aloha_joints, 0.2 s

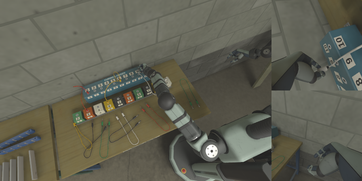R joints 159 17 -35 109 -45 -16 6, 506 -306 1074, 7 57 -82, 99 -14 -1, 15, tips 13 20 104, 12 59 106, 6 36 62, -8 34 55. L joints 115 21 30 64 19 10 -92, 751 301 976, 48 61 -63, -78 63 2, 3, tips 14 -29 104, 13 -50 106, 6 -38 54, -8 -36 48. Torso joints 703. Base. Camera 113 517 1915, 45 -12 -89, -36 -93 -6
[2.010, 0.360, 0.517, 1.125, 0.338, 0.172, -1.603, 0.04, 0.014, -0.029, 0.104, 0.013, -0.050, 0.106, 0.006, -0.038, 0.054, -0.008, -0.036, 0.048, 2.781, 0.304, -0.603, 1.900, -0.786, -0.273, 0.100, 0.19, 0.013, 0.020, 0.104, 0.012, 0.059, 0.106, 0.006, 0.036, 0.062, -0.008, 0.034, 0.055, 0.703, 0.000, 0.000, 0.000]

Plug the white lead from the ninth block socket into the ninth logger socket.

[1.993, 0.350, 0.526, 1.061, 0.355, 0.075, -1.598, 0.00, 0.015, -0.037, 0.102, 0.014, -0.043, 0.104, 0.005, -0.038, 0.053, -0.008, -0.036, 0.048, 2.781, 0.304, -0.603, 1.900, -0.786, -0.273, 0.099, 0.19, 0.013, 0.019, 0.105, 0.012, 0.059, 0.105, 0.006, 0.036, 0.062, -0.008, 0.034, 0.055, 0.703, 0.000, 0.000, 0.000]
